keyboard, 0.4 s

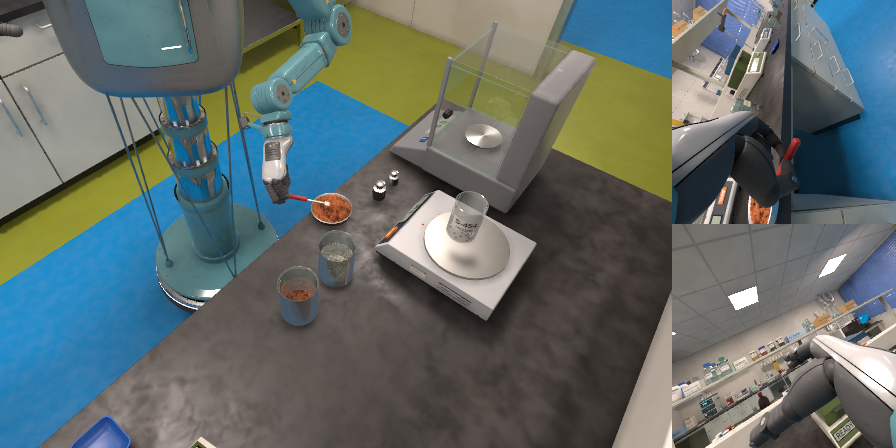R -418 295 537, 99 10 1, 5 -38 -92, 96, tips 15 -12 123, 21 106 124, 4 106 125. L -86 758 713, 29 95 -8, 11 6 99, 1, tips 18 -34 107, 19 -55 108, 7 -45 65. Camera 780, 3 76 64, 100 -4 0

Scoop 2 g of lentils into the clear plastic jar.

L> a2 f6 w1 k1 l9 x1
